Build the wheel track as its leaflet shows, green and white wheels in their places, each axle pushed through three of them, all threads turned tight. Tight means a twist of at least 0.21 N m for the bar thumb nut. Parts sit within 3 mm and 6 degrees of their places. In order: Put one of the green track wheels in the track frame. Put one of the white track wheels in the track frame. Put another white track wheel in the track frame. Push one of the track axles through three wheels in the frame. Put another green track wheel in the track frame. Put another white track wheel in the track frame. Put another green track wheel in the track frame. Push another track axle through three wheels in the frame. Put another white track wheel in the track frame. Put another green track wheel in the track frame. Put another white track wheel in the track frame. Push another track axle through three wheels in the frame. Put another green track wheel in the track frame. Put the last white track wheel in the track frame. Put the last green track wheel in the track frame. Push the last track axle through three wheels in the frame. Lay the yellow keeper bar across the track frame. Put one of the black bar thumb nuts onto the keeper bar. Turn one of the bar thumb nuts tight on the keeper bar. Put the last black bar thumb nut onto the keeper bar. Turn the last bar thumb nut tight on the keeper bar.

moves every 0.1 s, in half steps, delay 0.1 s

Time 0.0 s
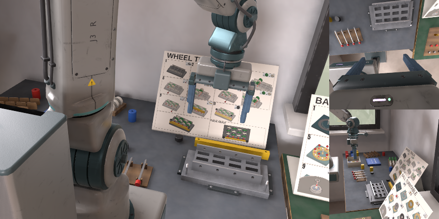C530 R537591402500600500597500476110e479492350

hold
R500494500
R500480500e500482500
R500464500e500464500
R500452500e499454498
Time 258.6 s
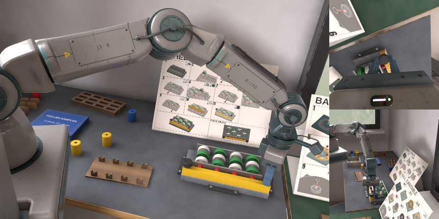C530 R585648413500600500442500418028e506551421

R498500501500614500500
R498500501500614500500
R498500501500614500500
R498500501500612500500e494518518
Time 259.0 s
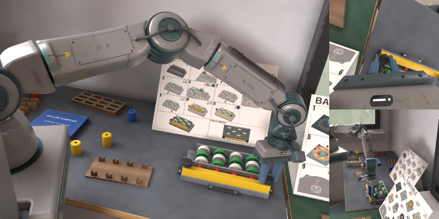C530 R585648413500600500401500488028e505554425

R498500501500612500500
R498500501500614500500
R498500501500606500510
R498500501500566500500
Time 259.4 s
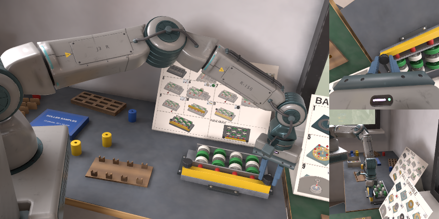C530 R585648413500600500424500565028e504558428

R499500498500526500500
hold
R501500497500492500500
R500498500500452500500
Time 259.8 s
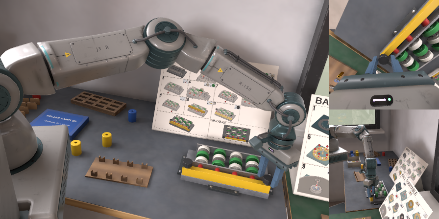C530 R585648413500600500447500585038e504558428

R500498500500412500500e501492494
R500500500500390500500
R500502500500386500500
R500498500500386500500
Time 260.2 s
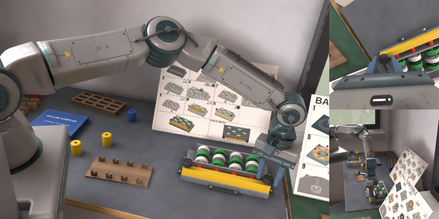C530 R585648413500600500411500546038e504557427

R500498500500388500500
R500498500500388500500
R500500500500386500500e503490489
R500498500502386499500
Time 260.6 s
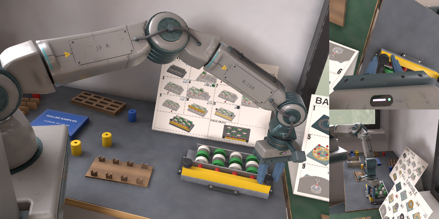C530 R585649413500600500406500466038e505554424

R498500501500386500500
R500498500500388500500
R502500499500388500500
R500500500500386500500
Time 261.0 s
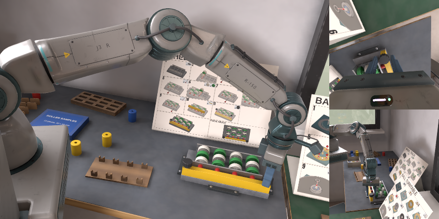C530 R585648413500600500462500407038e506551420

R499500498499386498500
R500498500499388498500
R500498500500388500500
R500500500500386500500e506494482
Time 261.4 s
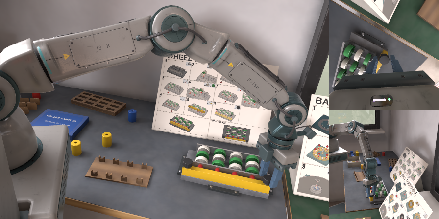C530 R585648413500600500543500410038e507548416

R499500498500386500500
R498500501500386500500
R500498500500388500500
R500498500499388498500
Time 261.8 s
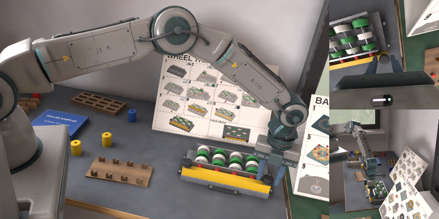C530 R585648413500600500596500472038e508546411

R500500500499388498500
R500500500500386500500
R502500499500386500500
R500498500500388500500
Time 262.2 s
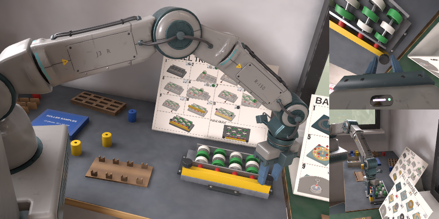C530 R585648413500600500586500552038e509545405

R498498501500396500500
R500500500500434500500
R499500498500474500500
R500500500
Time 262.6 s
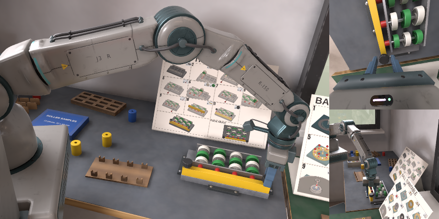C530 R585648413500600500533500594038e510545401

hold
R500500500
R498500501500500500478
hold
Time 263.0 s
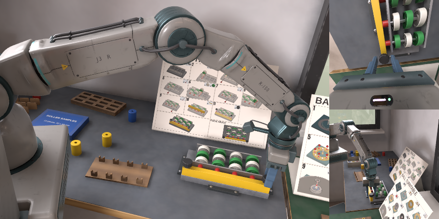C530 R585648413499600500531500595038e511545400

hold
hold
R500500500500508500500
R500500500500548500500
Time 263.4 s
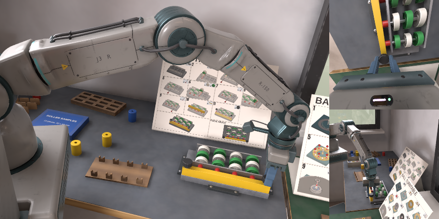C530 R585648413499600500531500595028e510545400

R500500500500588500500
R500500500500608500500
R500500500500612500500e492502533
R500500500500614500500
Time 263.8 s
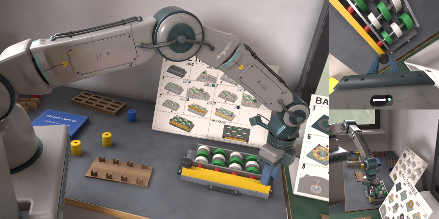C530 R585648413500600500581500558028e510545404

R500500500500614500500
R500500500500614500500
R500500500500614500500
R500500500500612500500
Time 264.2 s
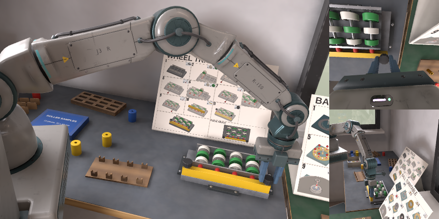C530 R585648413500600500598500479028e509546410

R500500500500612500500
R500500500500614500500
R500500500501614502500
R500500500501614502500e492516526
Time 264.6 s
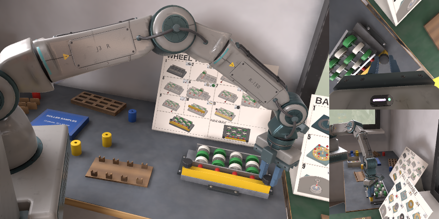C530 R585648413500600500550500413028e507547415

R500500500500612500500
R500500500500612500500
R500500500500614500500
R500500500500614500500
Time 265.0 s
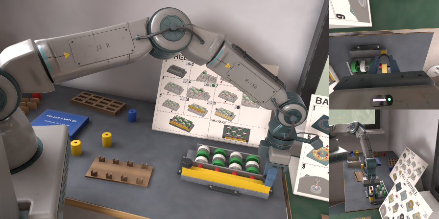C530 R585648413500600500470500405028e506550420

R500500500500614500500
R500500500502614499500
R500500500502612499500
R500500500502612499500
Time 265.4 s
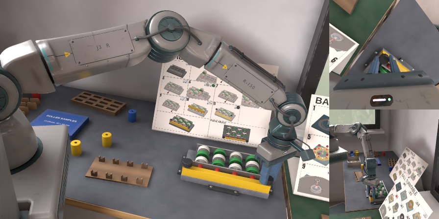C530 R585648413500600500409500458028e505553423

R500500500500614500500e494518518
R498500501500614500500
R498500501500614500500
R498500501500614500500
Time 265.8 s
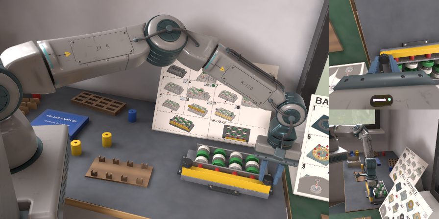C530 R585648413500600500408500539028e504556427

R497500499500606500510
R497500499500566500500
R497500499500524500500
R500500500500504500500
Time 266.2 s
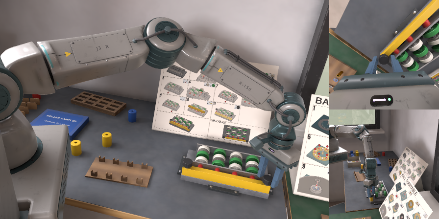C530 R584648413500600500446500584038e504558428

R502500499500494500500
R502500499500456500500e501500497
R500498500500414500500
R500498500500394500500
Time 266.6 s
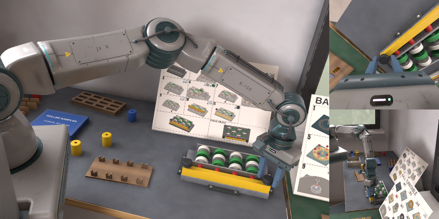C530 R585649413500600500430500572038e504558428

R500498500500390500500
R500500500500390500500
R500500500500390500500e503490489
R499500498500392500500
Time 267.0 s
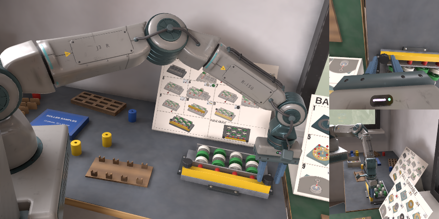C530 R585648413500600500400500499038e505555425

R498500501500392500500
R500498500500390500500
R500498500500390500500
R500500500500392500500
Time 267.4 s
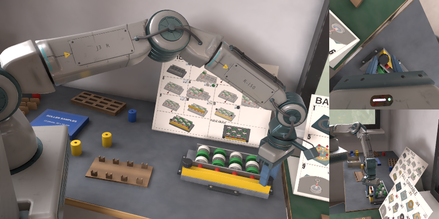C530 R585649413500600500431500428038e505552423

R500498500500392500500e503490486
R500500500500390500500
R500500500500390500500
R499500498500392500500
